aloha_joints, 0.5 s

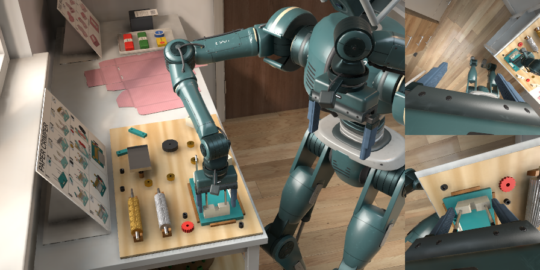R joints 86 35 -115 105 -101 65 13, 410 -140 59, 0 0 -100, 87 -50 0, 85. L joints 139 44 -107 95 -54 105 -129, 405 218 478, 0 0 -100, 0 -100 0, 110. Torso joints 411. Base. Camera 1103 657 1065, -51 -63 -58, -75 66 -4
[2.418, 0.767, -1.867, 1.665, -0.946, 1.825, -2.252, 1.00, 1.498, 0.610, -2.005, 1.829, -1.763, 1.133, 0.226, 0.78, 0.411, 0.000, 0.000, 0.000]

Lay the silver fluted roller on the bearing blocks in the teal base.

[2.414, 0.772, -1.869, 1.676, -0.950, 1.817, -2.249, 1.00, 1.568, 0.633, -1.985, 1.874, -1.702, 1.179, 0.218, 0.78, 0.414, 0.000, 0.000, 0.000]
